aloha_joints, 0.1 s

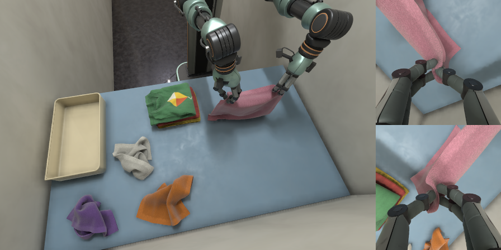R joints 39 -11 69 4 -99 -39, 633 -97 206, 14 23 -96, 68 68 26, 0, tips 0 -12 145, 12 5 148, -12 6 146. L joints 37 -11 72 2 -98 -38, 632 100 206, 16 -21 -96, -69 67 -27, 0, tips 0 4 145, 12 -9 147, -12 -10 146. Torso joints 801. Base. Camera 951 -309 760, -39 8 -92, 19 98 0
[0.646, -0.197, 1.254, 0.040, -1.716, -0.663, 0.00, 0.000, 0.004, 0.145, 0.012, -0.009, 0.147, -0.012, -0.010, 0.146, 0.674, -0.190, 1.208, 0.070, -1.724, -0.673, 0.00, 0.000, -0.012, 0.145, 0.012, 0.005, 0.148, -0.012, 0.006, 0.146, 0.801, 0.000, 0.000, 0.000]

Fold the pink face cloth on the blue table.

[0.706, -0.185, 1.111, 0.043, -1.622, -0.666, 0.00, 0.000, -0.025, 0.125, 0.012, 0.018, 0.133, -0.012, 0.012, 0.135, 0.734, -0.178, 1.063, 0.076, -1.623, -0.674, 0.00, 0.000, 0.018, 0.127, 0.012, -0.022, 0.132, -0.012, -0.015, 0.135, 0.801, 0.000, 0.000, 0.000]
